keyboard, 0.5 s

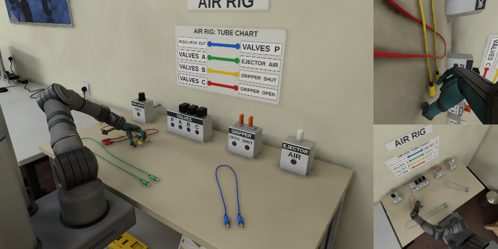R -225 592 1175, 50 76 -43, 65 0 76, 30, tips 14 8 101, 13 63 92, 5 37 63. Base. Camera 602, -1 40 92, 100 3 0

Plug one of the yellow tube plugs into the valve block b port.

> f2 x9 thumb 0 9 -5 index 0 -5 0
